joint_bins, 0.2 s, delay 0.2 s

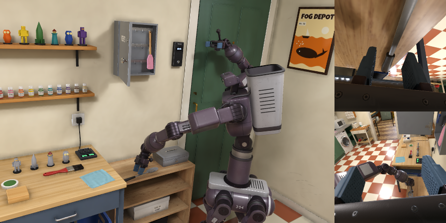R joints 98 134 -29 120 2 43 -28, 335 -265 922, 50 87 -4, 87 -50 -1, 94. L joints 81 31 -103 57 -116 59 -66, 729 204 41, 22 34 -92, -79 61 3, 44. Torso joints 189. Camera 252 1934 1043, 16 -94 -29, -98 -19 7

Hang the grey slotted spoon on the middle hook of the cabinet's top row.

128 128 128 128 128 128 128 255 125 125 128 123 127 126 127 87 128
